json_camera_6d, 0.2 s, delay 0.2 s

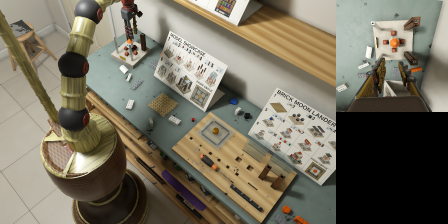R -213 -479 1682, 2 58 82, 58 -67 46, 35. Base. Camera 1298, -1 -59 -81
{"arm": {"position": [-0.213, -0.479, 1.682], "rotation": [-0.815, -0.463, 0.350, 0.579, -0.672, 0.461], "gripper": 0.035}, "base": [0.000, 0.000, 0.000]}

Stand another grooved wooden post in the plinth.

{"arm": {"position": [-0.230, -0.466, 1.670], "rotation": [-0.815, -0.461, 0.351, 0.579, -0.665, 0.471], "gripper": 0.035}, "base": [0.000, 0.000, 0.000]}
